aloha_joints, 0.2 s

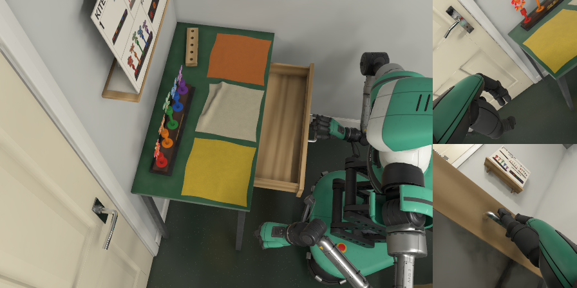R joints 30 60 -108 105 -92 -105 136, 310 -245 641, 91 -1 -42, 42 -1 91, 0, tips 64 96 80, 23 81 105, 5 84 111, -13 79 106, -33 107 100. L joints 138 95 -108 133 77 -73 35, 458 319 933, 0 1 -100, -100 6 0, 26, tips 15 -26 124, 24 -67 126, 7 -67 125, -10 -41 66, -21 -39 60. Torso joints 147. Base. Camera 542 682 2293, 9 -44 -89, -99 -17 -2
[2.415, 1.666, -1.878, 2.314, 1.347, -1.283, 0.619, 0.28, 0.015, -0.026, 0.124, 0.024, -0.067, 0.126, 0.007, -0.067, 0.125, -0.010, -0.041, 0.066, -0.021, -0.039, 0.060, 0.529, 1.047, -1.879, 1.825, -1.604, -1.835, 2.367, 0.00, 0.064, 0.096, 0.080, 0.023, 0.081, 0.105, 0.005, 0.084, 0.111, -0.013, 0.079, 0.106, -0.033, 0.107, 0.100, 0.147, 0.000, 0.000, 0.000]

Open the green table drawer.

[2.414, 1.667, -1.878, 2.314, 1.347, -1.283, 0.619, 0.27, 0.015, -0.025, 0.124, 0.024, -0.067, 0.126, 0.007, -0.067, 0.125, -0.010, -0.041, 0.066, -0.021, -0.039, 0.060, 0.511, 1.044, -1.879, 1.819, -1.617, -1.850, 2.365, 0.00, 0.064, 0.096, 0.080, 0.023, 0.080, 0.104, 0.005, 0.084, 0.111, -0.013, 0.078, 0.106, -0.033, 0.108, 0.100, 0.147, 0.000, 0.000, 0.000]
